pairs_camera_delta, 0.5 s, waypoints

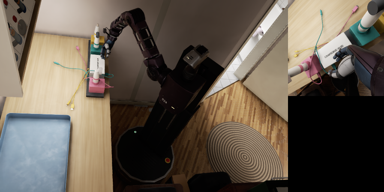R -251 -254 1595, -2 99 -16, -63 11 77, 36, tips 12 15 104, 20 64 105, 5 64 105, -9 34 55, -18 32 50. Base. Camera 1290, 24 -59 -77

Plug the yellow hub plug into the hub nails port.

position x=-1 y=+0 z=+0 rotation rx=+0.1 ry=+0.1 rz=+0.0 grip=-1 thumb thumb_x=+0 thumb_y=+0 thumb_z=+0 index index_x=+0 index_y=+0 index_z=+0 middle middle_x=+0 middle_y=+0 middle_z=+0 little little_x=+0 little_y=+0 little_z=+0 | base forward=-4 left=+3 turn_left=+5.5
